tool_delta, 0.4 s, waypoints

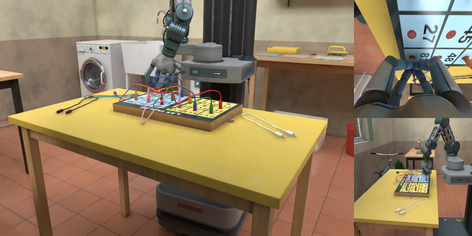R -96 282 1345, -36 90 24, -92 -31 -24, 14, tips 0 -13 154, 11 0 154, 0 20 157, -17 0 156. Base. Camera 349, 0 31 95, 100 1 0

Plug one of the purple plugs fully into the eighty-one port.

R500501508500500500486t500501500i497500498m500488495r511501494 B500500500
